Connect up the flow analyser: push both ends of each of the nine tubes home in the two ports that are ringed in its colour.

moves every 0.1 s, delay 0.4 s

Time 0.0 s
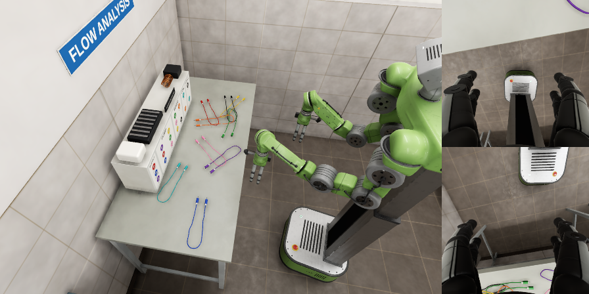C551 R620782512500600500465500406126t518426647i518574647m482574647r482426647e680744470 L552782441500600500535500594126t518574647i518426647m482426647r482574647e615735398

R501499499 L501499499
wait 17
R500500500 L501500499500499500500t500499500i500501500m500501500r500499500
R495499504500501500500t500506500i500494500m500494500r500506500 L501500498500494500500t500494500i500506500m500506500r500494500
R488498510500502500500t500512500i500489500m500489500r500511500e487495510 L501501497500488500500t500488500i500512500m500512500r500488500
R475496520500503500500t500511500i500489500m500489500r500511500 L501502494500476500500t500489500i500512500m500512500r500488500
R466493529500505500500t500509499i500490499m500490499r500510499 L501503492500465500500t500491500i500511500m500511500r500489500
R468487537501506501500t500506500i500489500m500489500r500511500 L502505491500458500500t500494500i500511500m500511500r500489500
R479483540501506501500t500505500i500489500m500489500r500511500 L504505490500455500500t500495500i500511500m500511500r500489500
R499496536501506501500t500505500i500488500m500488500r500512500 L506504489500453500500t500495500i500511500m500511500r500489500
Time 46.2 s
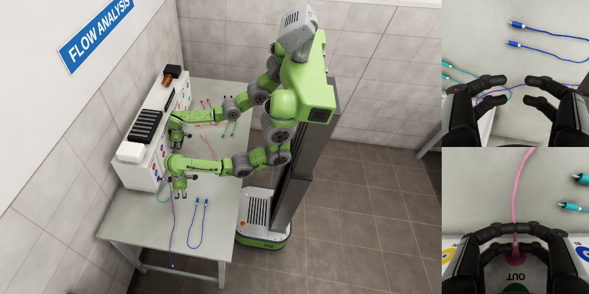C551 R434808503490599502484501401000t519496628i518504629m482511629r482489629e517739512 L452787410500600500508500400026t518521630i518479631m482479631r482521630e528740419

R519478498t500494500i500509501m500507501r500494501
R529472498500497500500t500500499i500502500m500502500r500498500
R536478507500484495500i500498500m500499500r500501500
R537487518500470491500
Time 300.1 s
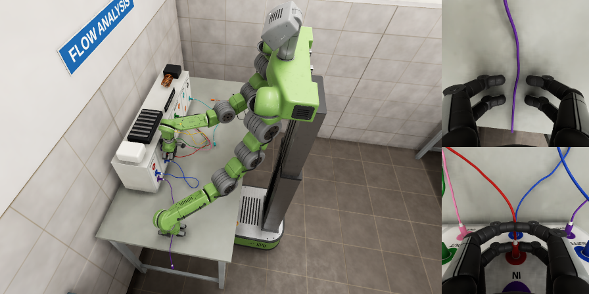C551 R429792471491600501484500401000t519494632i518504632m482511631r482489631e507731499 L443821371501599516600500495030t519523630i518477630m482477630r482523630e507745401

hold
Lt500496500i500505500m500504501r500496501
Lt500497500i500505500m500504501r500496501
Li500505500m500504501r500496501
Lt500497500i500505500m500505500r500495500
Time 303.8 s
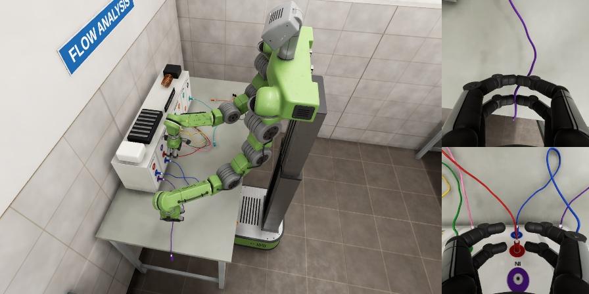C551 R440781472492600501485500401028t518478631i518522631m482522631r482478631e516733502 L444798385500599516600501496000t518505631i518495632m482493631r482507630e513745409

R522490559e523493522 L504512532
R522494559 L504516530501499500500i500510494
R521497560 L504519528
R518500561 L504522527500499500500
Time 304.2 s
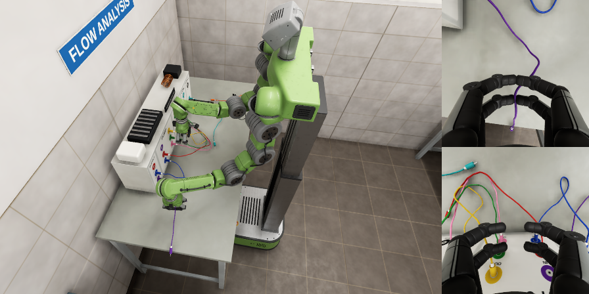C551 R451773493499600498485498401027t518479631i518521631m482521630r482479630e524732512 L445798399500599515600501497000t518506632i518495632m482492631r482508631e518748414

R514500562 L504524525
R510501564 L503526522
R508501564501500499500 L503527519
R510503563 L502524514t500494496m500508496r500492496
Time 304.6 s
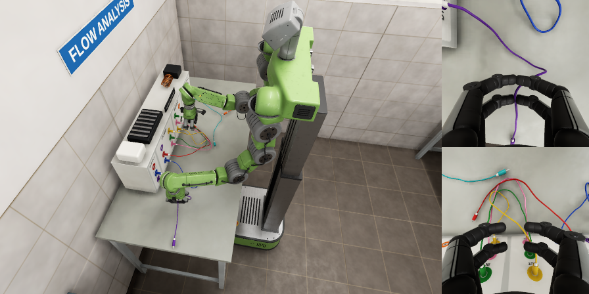C551 R459771517499600498485498401027t518479631i518521631m482521630r482479630e534731520 L447806410500599516600500498000t518506632i518495633m482492631r482508631e521751418

R513505562 L502518509t500493495i500512493m500509495r500491495
R518511559 L501509504t500494496i500511494m500508496r500492496
R521517556 Li500510494m500507496r500493496
R525524552e508507511
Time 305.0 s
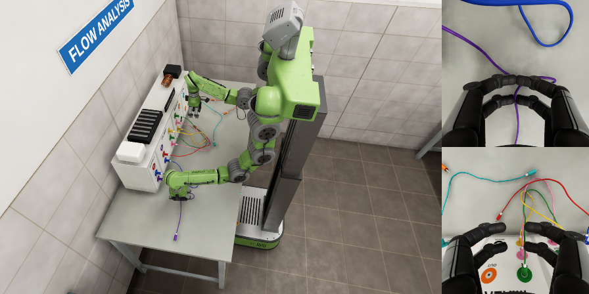C551 R463772543500600498485498401027t518479631i518521631m482521630r482479630e536730527 L448817418501599515600500498000t518506632i518495633m482492631r482508631e524753420

R527529547 L502500500500499500500
R528532539
R527530531
R521523521
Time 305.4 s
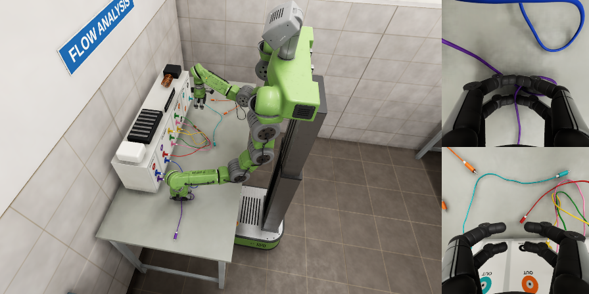C551 R471778566500600499485499401027t518479631i518521631m482521630r482479630e538732532 L448819419500599516600500498000t518506632i518496633m482492631r482508631e524754421

R514515513
R507506506
hold
hold
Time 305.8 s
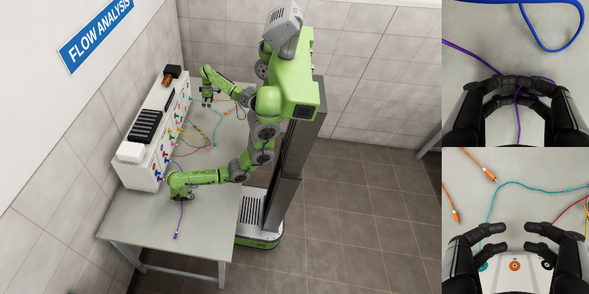C551 R481790580500600499485499401027t518479631i518521631m482521630r482479630e542736534 L448819420500599516600500499000t518506632i518496633m482492631r482508631e524754421

hold
hold
hold
hold
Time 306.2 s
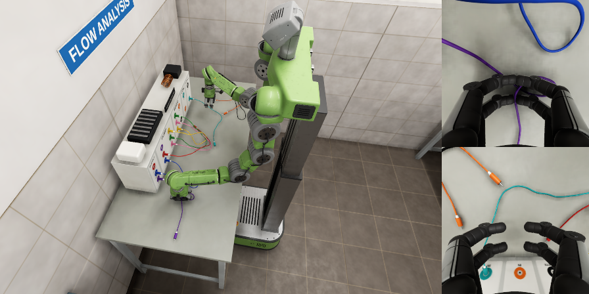C551 R482792581500600499485499401027t518479631i518521631m482521630r482479630e543737534 L448819420500599516600500499000t518506632i518496633m482492631r482508631e524754421

R501499499
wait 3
Lt500496497i500507495m500506497r500495497
Lt500504498i500498497m500498498r500502498
Lt500512500i500487498m500490499r500510499
Lt500514500i500484499m500487500r500512500
Lt500510500m500488501r500512501
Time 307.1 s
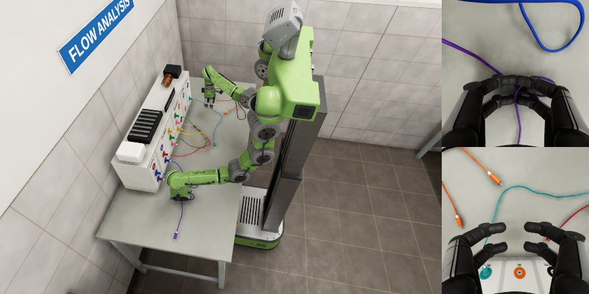C551 R482792581500600499485499401027t518479631i518521631m482521630r482479630e543737534 L448819420500599516600500499000t518506632i518496632m482492631r482508631e524754421

Lm500494500r500506500
Lm500498500r500502500
hold
hold
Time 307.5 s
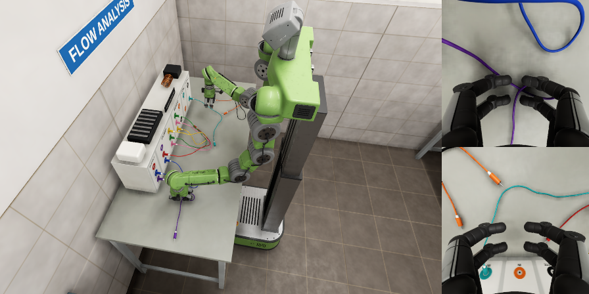C551 R482792581500600499485499401027t518479631i518521631m482521630r482479630e543737534 L448819420500599516600500499021t518520631i518482631m482481631r482519631e524754421

hold
hold
hold
hold
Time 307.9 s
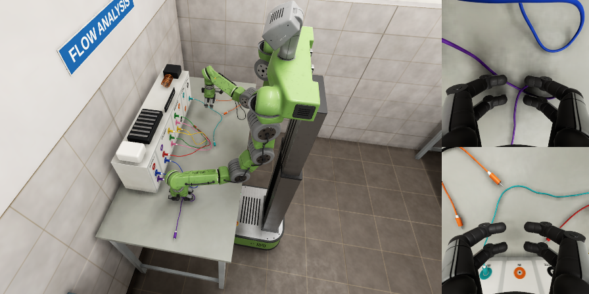C551 R482792581500600499485499401027t518479631i518521631m482521630r482479630e543737534 L448819420500599516600500499025t518521631i518480631m482479631r482521631e524754421

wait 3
L501496499
L501489499
L500479496500501500500
L500468491499501500500
L500466480498502500500e495489496
L501471468497503500500
L500481459496504500500
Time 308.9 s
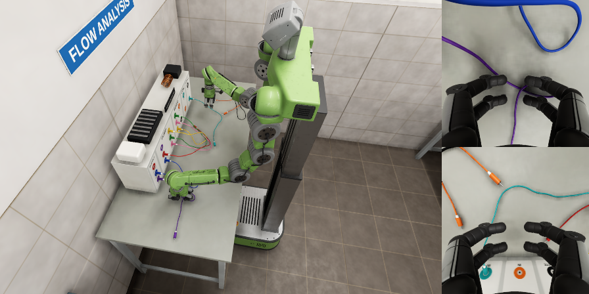C551 R482792581500600499485499401027t518479631i518521631m482521630r482479630e543737534 L448817419500599516600500499025t518521631i518479631m482479631r482521631e524753421

L500491454496503500500
L500498451496503500500
L499500451495504500500
L499500451495504500500
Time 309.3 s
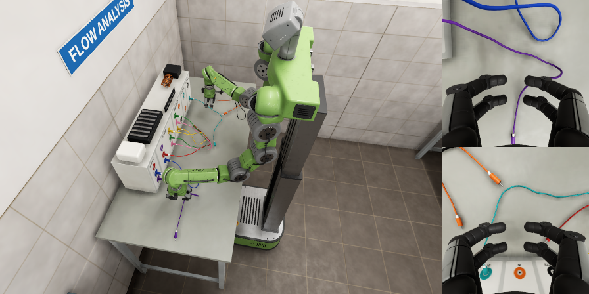C551 R482792581500600499485499401027t518479631i518521631m482521630r482479630e543737534 L448804409500599513600501495025t518521631i518479631m482479631r482521631e522750418

L500500452495503500500
L501500452495503501500
L501501454496503501500
L500500461497502501500
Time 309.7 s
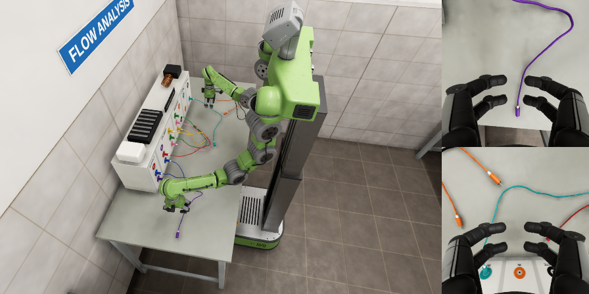C551 R482792581500600499485499401027t518479631i518521631m482521630r482479630e543737534 L447803389501600507599500490025t518521631i518479631m482479631r482521631e518748413

L500500473
R501500500 L500499486
L501499494499500500500
hold
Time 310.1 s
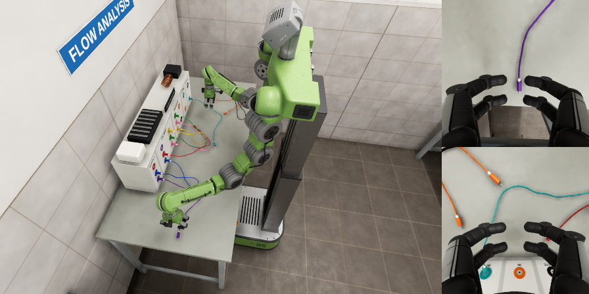C551 R482792581500600499485499401027t518479631i518521631m482521630r482479630e543737534 L447804370500600502599500486025t518521631i518479631m482479631r482521631e513746406

hold
hold
hold
L502503504
